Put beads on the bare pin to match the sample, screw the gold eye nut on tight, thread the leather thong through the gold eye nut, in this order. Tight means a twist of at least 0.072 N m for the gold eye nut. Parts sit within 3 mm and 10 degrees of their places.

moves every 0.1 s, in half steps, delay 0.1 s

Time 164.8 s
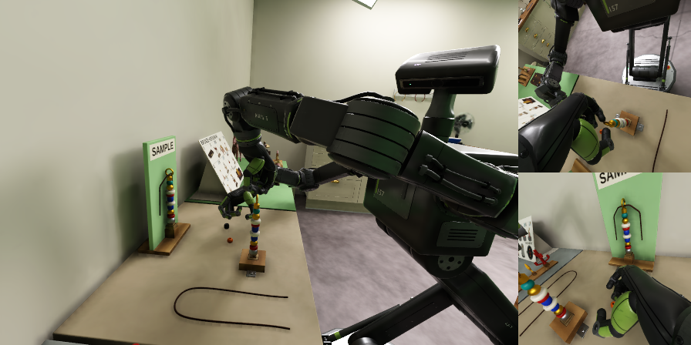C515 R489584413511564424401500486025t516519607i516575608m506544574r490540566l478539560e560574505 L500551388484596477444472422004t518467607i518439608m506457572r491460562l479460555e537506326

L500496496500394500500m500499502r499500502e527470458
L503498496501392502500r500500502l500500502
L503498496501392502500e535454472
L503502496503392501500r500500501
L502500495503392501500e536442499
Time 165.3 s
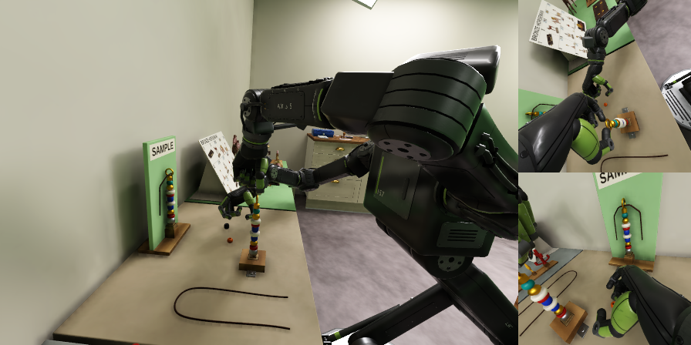C515 R489584413511564424401500486025t516519607i516575608m506544574r490540566l478539560e560574505 L501551387510596474534472410004t518467607i518439608m506456574r490460566l479461559e544497316

L504498495500392500500
L505496497500394500500e534434534
L504498498500396500500
L501498497501428502500
L501498497500468500500
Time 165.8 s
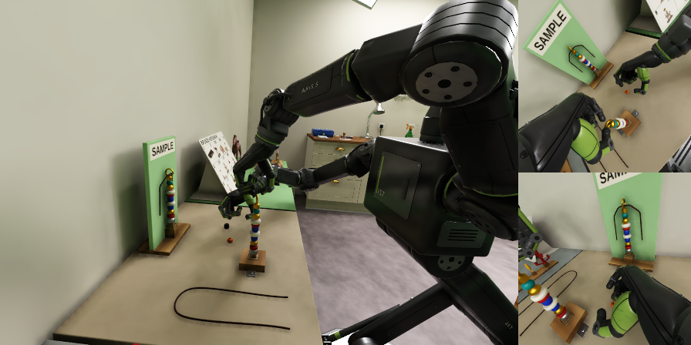C515 R489584413511564424401500486025t516519607i516575608m506544574r490540566l478539560e560574505 L502551387527596493593472475004t518467607i518439608m506456574r490460566l479461560e553481321

hold
L502498499500500500500
L504500498
L504512500e498500505
L502528499t499497500i500504500e495504507
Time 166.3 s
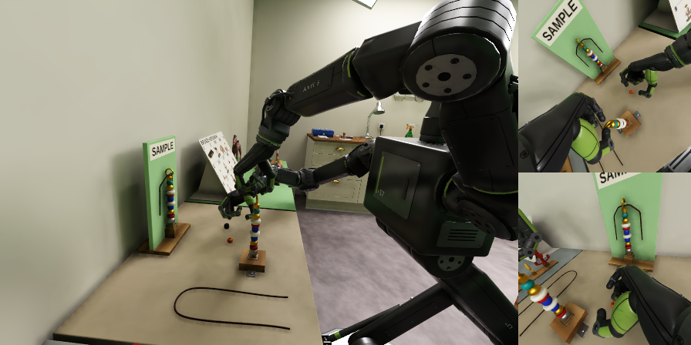C515 R489584413511564424401500486025t516519607i516575608m506544574r490540566l478539560e560574505 L502552387527596495594472482004t518467607i518439608m506456574r490460566l479461560e554480323

L502530499t499495500i500505500
L502518499i500505500
L502506499500504500500i500505500
L502502499500506500500i501505500
L502500499500508500500t500504499i500505500
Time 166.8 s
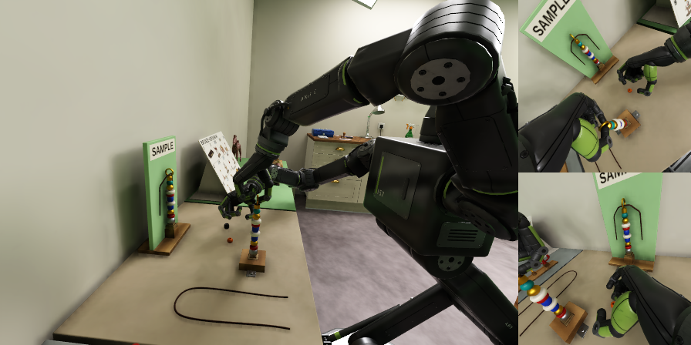C515 R489584413511564424401500486025t516519607i516575608m506544574r490540566l478539560e560574505 L502557387527596494594472480000t517463607i519445608m506456574r490460566l479461560e553481324

L502500499500512500500t501499498i501502499m500500499
L502500499500544500500t501494495i501504496m500500497r500500497l500499498
L500498500500586500500t501489494i502507494l501500497e474550460
L498498501502608499500t501489495i502509495m500500497r500500497l501499497
L499498503502614499500t501491496i501508496m500500497r500500497l501499497e463570474
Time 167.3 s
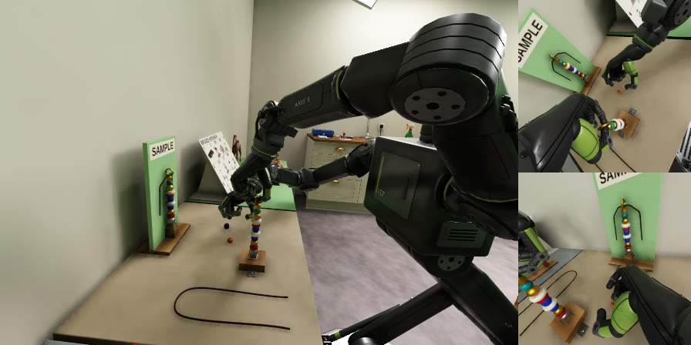C515 R489584413511564424401500486025t516519607i516575608m506544574r490540566l478539560e560574505 L502557387522596483576472442000t518462605i521448606m506456572r490460564l479461557e550487319

L500500504500614500500t502491495m500500497r500500497
L503500505500614500500m500500497r500500497l500500498
L506500503500614500500t501490495i501507497m500500497r500500497l500500498e467552523
L506500503500614500500m500500497l500500498
L508500502500616500500m500500497r500499497l500499498e472534545
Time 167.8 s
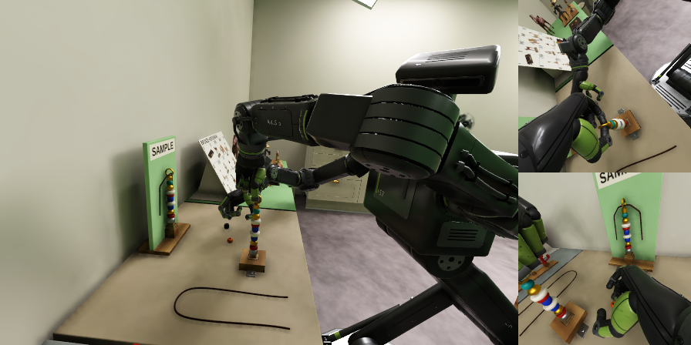C515 R489584413511564424401500486025t516519607i516575608m506544574r490540566l478539560e560574505 L500557388496596473488472405000t518461605i520450606m506456567r490460559l479460554e541503317

L509500500500616500500t501490495i501508496m500500497l500499498
L508500498499616498500m500499498e480522552
L508502498497616499500t501489494m500499498r500499499l500499499e484514554
L507502496498614501500i502509495e486508551
L506502494498610501500e491508539
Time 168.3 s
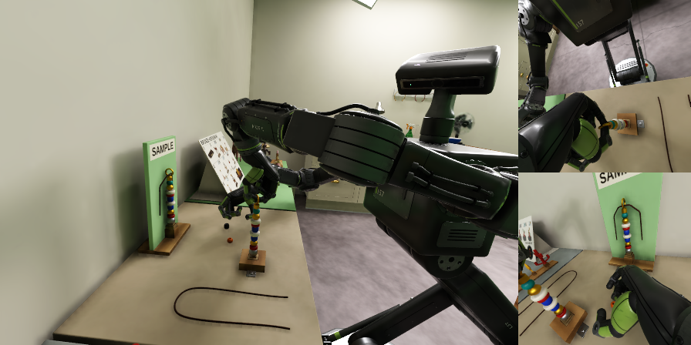C515 R489584413511564424401500486025t516519607i516575608m506544574r490540566l478539560e560574505 L501557389475596490411473464000t518461606i520450606m506455563r490458557l478458551e535510329

L503500496498570501500t501492496i501505497m500500502r500500501l500500501e495504525
L501498497497520499500t500499499i500497500m500501505r500501504
L499490498498480501500t500505500i499490501m500501509r500501508l501503506
L499478498498460501500t500506501i499489502m500501506r500501507l501502505
L497470499498432501500l500501503e509484484
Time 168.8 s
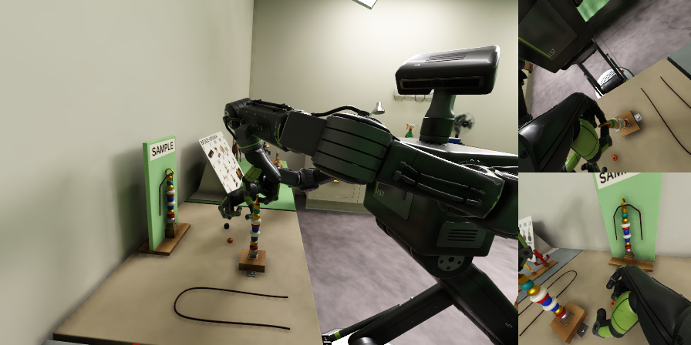C515 R489584413511564424401500486025t516519607i516575608m506544574r490540566l478539560e560574505 L501556389473596498404473492000t518463606i519444607m506456569r490459562l479460555e534511334

L497472499500406500500i499497501m500500502r500500502l500500502e512480471
L498480496501392502500t500501500m500500504r500500502e514478458
L500488496501388502500e518480449
L500494496501386502500l500500502e521478450
L500498496500388500500
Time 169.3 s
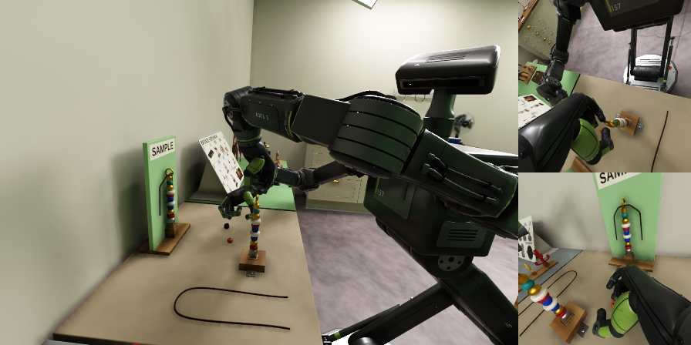C515 R489584413511564424401500486025t516519607i516575608m506544574r490540566l478539560e560574505 L500551388485596477446472420004t518467606i518439608m506457574r490460566l478461558e537506325

L500498496500388500500e530464459
L500498496501388502500
L503498496501388502500e536448478
L504500495503388501500
L503500496503388501500e539436509
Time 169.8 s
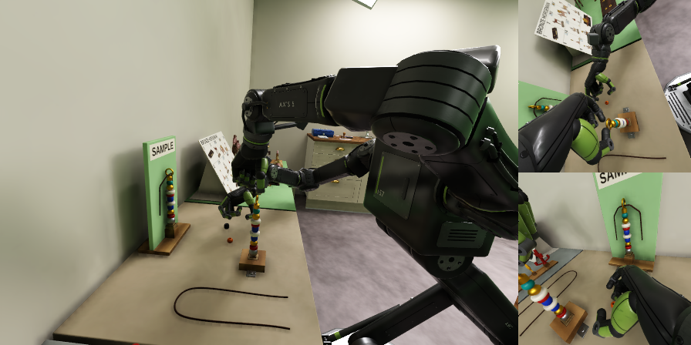C515 R489584413511564424401500486025t516519607i516575608m506544574r490540566l478539560e560574505 L501551387512596475541472413004t518467606i518439608m506457574r490460566l478461559e545496316

L503500496500388500500
L505498497500388500500e535432544
L505496497500390500500
L503496496501424502500
L501498497501468502500
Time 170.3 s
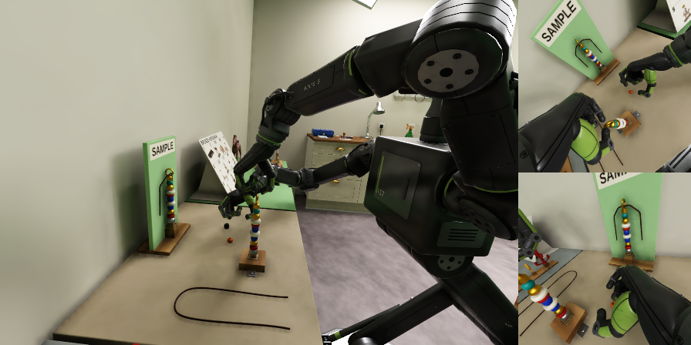C515 R489584413511564424401500486025t516519607i516575608m506544574r490540566l478539560e560574505 L502551387527596497595472488004t518467606i518439608m506457574r490460566l478461559e555479323

L501500497500494500500
hold
hold
L504512500
L504528500t500497500i501504500
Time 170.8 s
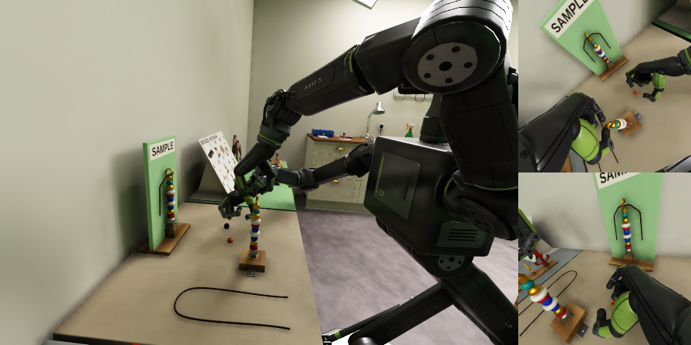C515 R489584413511564424401500486025t516519607i516575608m506544574r490540566l478539560e560574505 L502552387527596498596473494004t518467606i518439608m506457574r490460566l478461559e556477326

L503530501t500495500i501505500
L502518499i501506500
L502506499500502500500i500506500
L504500498500506500500i500505500
L502500499500510500500t500501500i500503500
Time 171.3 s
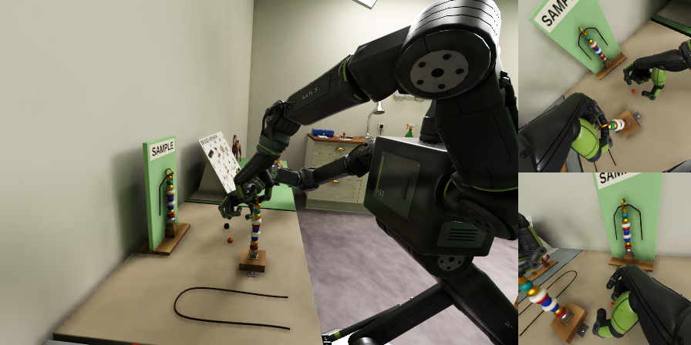C515 R489584413511564424401500486025t516519607i516575608m506544574r490540566l478539560e560574505 L502557387527596498596472493000t518463607i519447608m506457574r490460566l478461559e554479326

L502500499500514500500t500499498i500502498m500500499r500500499
L500500500500546500500t501494496i501505496m500500497r500500497l501500498
L498498501500588500500t501491494i502508494
L496498502502610499500m500500497r500500497l501500497e467568452
L498498501502614499500t501489494i502510494m500500497r500500497
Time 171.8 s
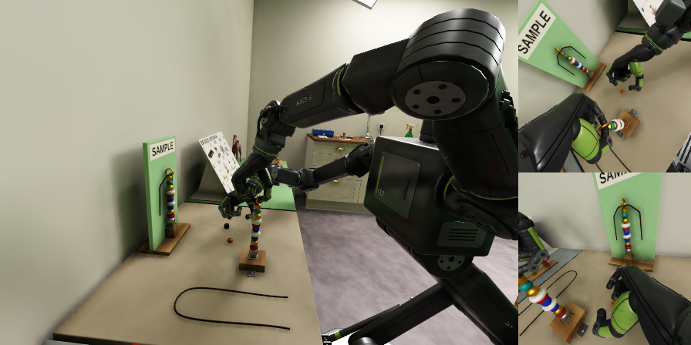C515 R489584413511564424401500486025t516519607i516575608m506544574r490540566l478539560e560574505 L502557387524596485582472451000t518463606i519448607m507457572r490460564l479461558e550485320

L502498504500616500500m500500497l501500498
L503498505501616502500m500500497r500500497l500500498e464564501
L503498505501618502500m500500497l500500498
L506498503500620500500m500500497r500500497l500500498e467548532
L507498501500620500500
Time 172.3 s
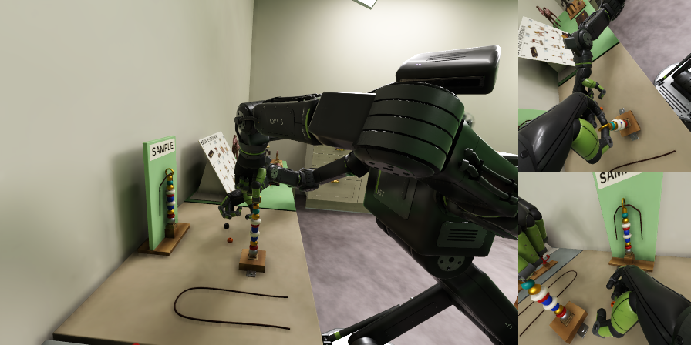C515 R489584413511564424401500486025t516519607i516575608m506544574r490540566l478539560e560574505 L501557388499596473496473404000t518462606i520451606m507456567r491460560l479460554e541503317

L507500501500620500500t501489494i502509495m500500497r499499497l500499498e474530548
L507500501500620500500
L508500498500620500500m500499498e482514555
L507500496498618501500r500499499l500499499e488510550
L506500494498618501500i502509495m500499499e492506543
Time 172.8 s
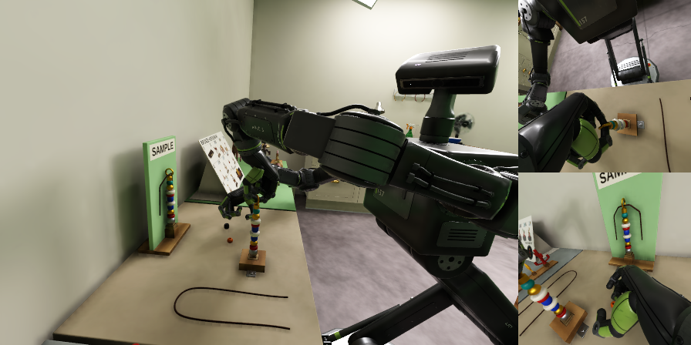C515 R489584413511564424401500486025t516519607i516575608m506544574r490540566l478539560e560574505 L501557389475596489412473460000t518462606i520451606m507456564r490459557l478459552e535510328

L503500496500578500500t500491495i501506496m500500501r500499501l500499500
L499498498500524500500t500498498i500498499m500500504r500500503l501502502
L496490497498482501500t499504501i498490501m500501509r500501508l500501505
L497478499498462501500t500506502i498488502m499499507l501502507
L499470498501436502500m499500506e506482485
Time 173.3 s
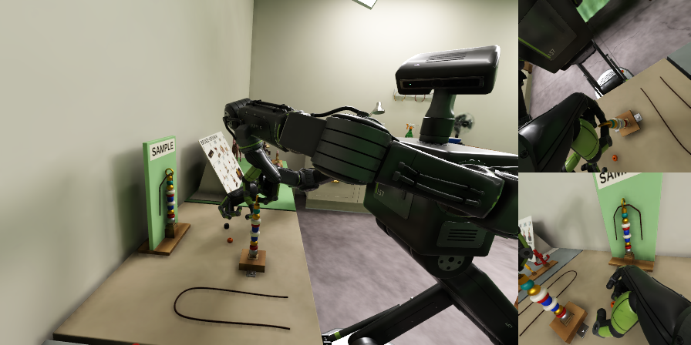C515 R489584413511564424401500486025t516519607i516575608m506544574r490540566l478539560e560574505 L501556389473596498404473493000t518463606i519445607m507456569r490459562l478460555e534511334

L499472498501410502500t500503500m500501503r500500502e510478472
L498480496500396500500r500500502e513482461
L498488496500392500500m500500501l500500501e516482455
L500494496501392502500e519480451
L500496496501392502500
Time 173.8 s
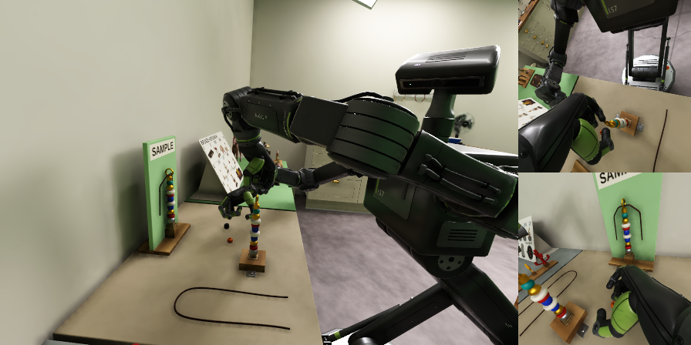C515 R489584413511564424401500486025t516519607i516575608m506544574r490540566l478539560e560574505 L500551388484596477443472423004t518467606i518439608m506457574r490459566l479461559e537506326

L500498496501392502500e525470459
L500498496502392499500
L502498495502392499500e534452475
L503500496500392500500
L503500496501392502500
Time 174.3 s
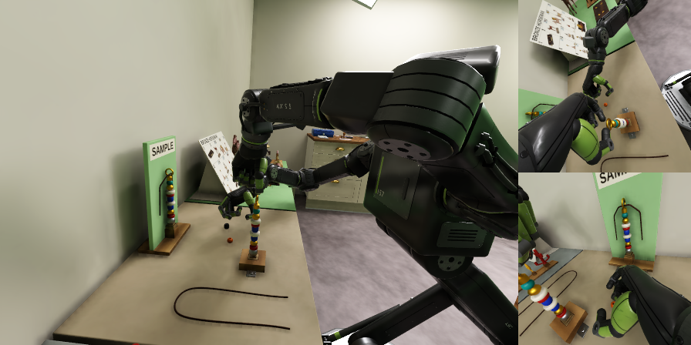C515 R489584413511564424401500486025t516519607i516575608m506544574r490540566l478539560e560574505 L501551387510596474534472410005t518467606i518439608m506456574r490459566l479461560e544497316

L504500495501392502500e536438517
L504498495500392500500
L505496497500394500500e533436548
L504498498501424502500
L502498499501466502500
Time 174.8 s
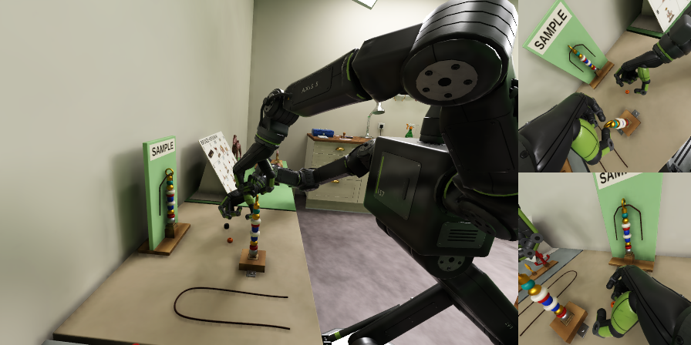C515 R489583413511564424401500486025t516519607i516575608m506544574r490540566l478539560e560574505 L502551387527596493593472477005t518467606i518439608m506456574r490459566l479461560e554481322

L501498497500490500500
L501498497
hold
hold
L504510500
L504528498t500498500i500503500
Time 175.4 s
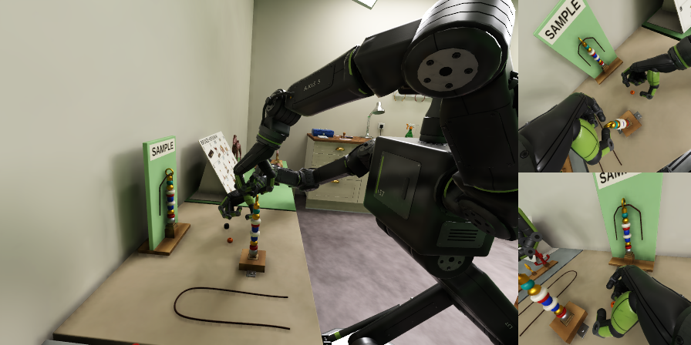C515 R489584413511564424401500486025t516519607i516575608m506544574r490540566l478539560e560574505 L502551387527596496595473485005t518467606i518439608m506456574r490459566l479461560e555478324

L502532499t500495500i500505500
L502520499500502500500i500505500
L502508499500504500500i501505500
L502500499500506500500i501505500
L502498499500508500500t500504500i501505500
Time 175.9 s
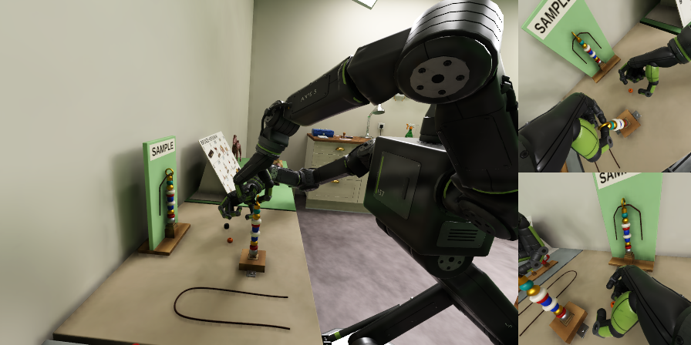C515 R489584413511564424401500486025t516519607i516575608m506544574r490540566l478539560e560574505 L502557387527596495595472483000t518463606i519444608m506456574r490459566l479461560e553480324

L504500498500510500500t500500498i500502498r500500499l500500499
L502500499500540500500t501495496i501505496m500500497r500500497l500500498e491520480
L498498501500582500500t501488494i501509494l501500497
L496498502502608499500m500500497r500500497e465566457
L499498503502616499500m500500497r500500497l501499497
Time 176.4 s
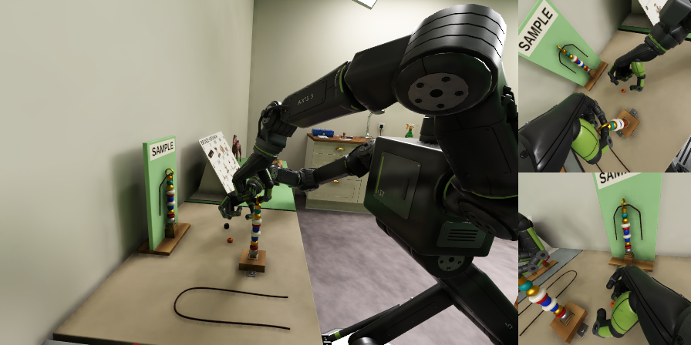C515 R489584413511564424401500486025t516519607i516575608m506544574r490540566l478539560e560574505 L502557387524596486584472454000t518463605i520448607m506456572r490459564l479461558e551486320

L502498504500616500500t501489494m500500497r500500497
L502500504500614500500t502491496i499506497m500500497r500500497l500500498e464564506
L505500504500614500500t501494498i498504499m500500497r500500497l500500498
L506500503500616500500m500500497l500500498e470546532
L507500501500616500500t502493497i501506497m500500497r500499498l500499498
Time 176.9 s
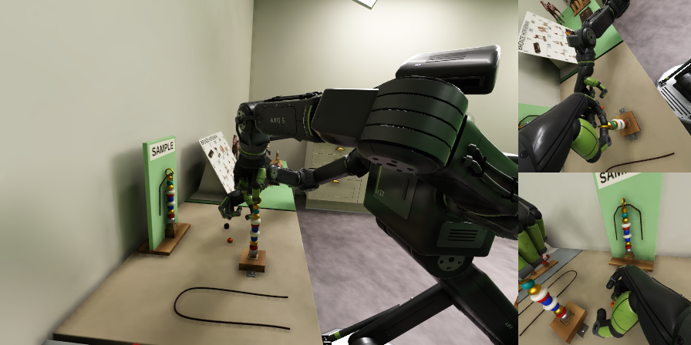C515 R489584413511564424401500486025t516519607i516575608m506544574r490540566l478539560e560574505 L501557388501596472501472404000t517461605i520450606m506456567r490460560l479460554e541503317

L507500501500616500500t502492496i501507496e474530548
L506500499498616501500t502491496l500499499
L508500498498618501500t502490495i501508495m500499499r499499499e483514552
L507500496498616501500t502490495i500508495l500499499e488508550
L506500494498612501500i500506496m501500500l500499500e492504543
